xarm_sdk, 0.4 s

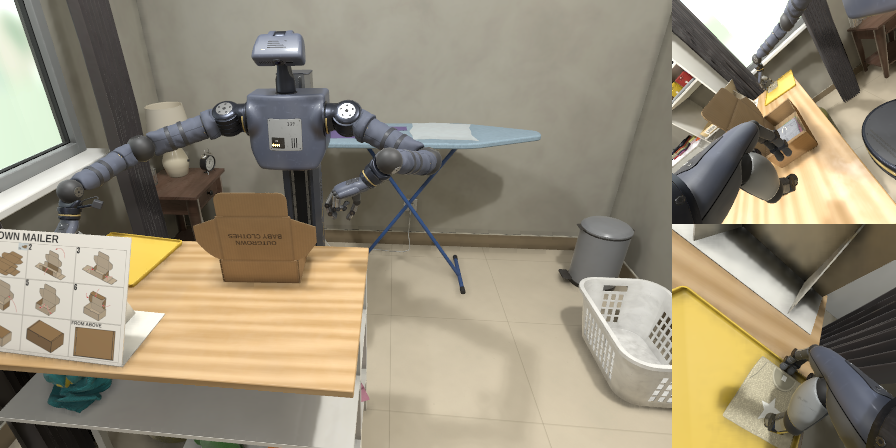R 572 -584 36, -21 2 -98, 97 -11 -21, 67, tips 15 6 124, 24 88 126, 6 88 125, -10 40 66, -21 39 59. L 467 242 172, 1 -17 -98, -5 98 -17, 26, tips 15 -26 124, 23 -67 125, 6 -67 125, -10 -40 66, -21 -39 60. Base. Camera 1597 385 745, -87 -12 -47, -12 99 -3
right.set_servo_cartesian([572.1, -583.8, 36.3, -168.0, 0.3, 83.8])
right.set_gripper_position(595)
right.move_thumb(15.0, 5.8, 124.4)
right.move_index(24.0, 87.7, 125.6)
right.move_middle(6.4, 88.2, 124.7)
right.move_ring(-9.7, 40.3, 65.8)
right.move_little(-21.3, 39.3, 59.3)
left.set_servo_cartesian([466.9, 242.2, 172.1, -170.0, 0.0, -176.8])
left.set_gripper_position(232)
left.move_thumb(15.2, -25.8, 124.1)
left.move_index(23.1, -66.8, 125.5)
left.move_middle(6.3, -67.3, 124.9)
left.move_ring(-10.0, -40.5, 66.0)
left.move_little(-21.3, -38.8, 59.8)
base.move(0.0, 0.0, 0.0)

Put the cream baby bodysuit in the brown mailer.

right.set_servo_cartesian([560.9, -582.3, 24.7, -168.0, 0.4, 83.8])
right.set_gripper_position(594)
right.move_thumb(14.8, 5.4, 124.6)
right.move_index(24.0, 87.6, 125.6)
right.move_middle(6.4, 87.5, 125.6)
right.move_ring(-9.7, 40.3, 65.2)
right.move_little(-20.8, 38.5, 58.7)
left.set_servo_cartesian([466.4, 242.3, 172.3, -170.0, 0.0, -176.8])
left.set_gripper_position(233)
left.move_thumb(15.5, -26.4, 124.5)
left.move_index(23.1, -67.0, 125.5)
left.move_middle(6.3, -66.9, 125.2)
left.move_ring(-10.0, -40.6, 65.6)
left.move_little(-20.9, -38.7, 59.4)
